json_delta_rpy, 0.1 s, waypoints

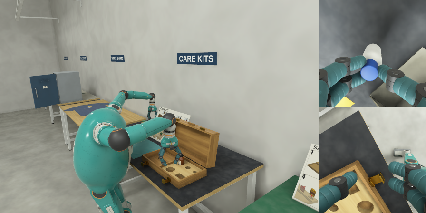R 354 -359 203, 0 0 -100, -100 -1 0, 39, tips 0 -29 145, 12 28 147, -12 28 147. L 363 672 122, -1 0 -100, 92 -40 -1, 12, tips 0 14 145, 12 -16 146, -12 -15 146. Base. Camera 183 -1411 775, 12 96 -24, 99 -13 -4

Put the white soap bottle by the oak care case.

{"right": {"position": {"x": -0.7, "y": 0.6, "z": -0.5}, "grip": 0.32, "thumb": {"thumb_x": 0.0, "thumb_y": -0.3, "thumb_z": 0.1}, "index": {"index_x": 0.0, "index_y": 0.4, "index_z": 0.1}, "middle": {"middle_x": 0.0, "middle_y": 0.4, "middle_z": 0.1}}, "left": {"position": {"x": -53.5, "y": -23.1, "z": 40.0}, "rotation": {"roll": -1.0, "pitch": -0.4, "yaw": -19.9}, "grip": 0.00, "thumb": {"thumb_x": 0.0, "thumb_y": -10.4, "thumb_z": -4.9}, "index": {"index_x": 0.0, "index_y": 8.4, "index_z": -2.7}, "middle": {"middle_x": 0.0, "middle_y": 8.4, "middle_z": -3.2}}, "base": {"forward": -0.2, "left": 0.1, "turn_left": 0.0}}
